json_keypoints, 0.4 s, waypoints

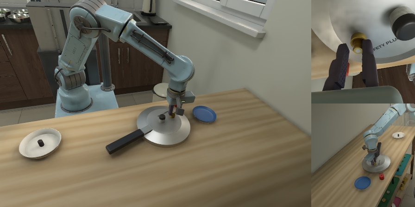R 438 378 58, 0 0 -100, -8 -100 0, 21. Camera 880 90 509, -70 34 -63, 35 93 10
{"arm": {"points": [439.0, 378.7, 177.8, 440.0, 398.9, 57.7, 436.8, 357.8, 57.8]}}

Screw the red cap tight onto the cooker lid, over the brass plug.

{"arm": {"points": [440.2, 376.2, 183.8, 441.3, 398.0, 63.7, 437.9, 353.5, 63.8]}}
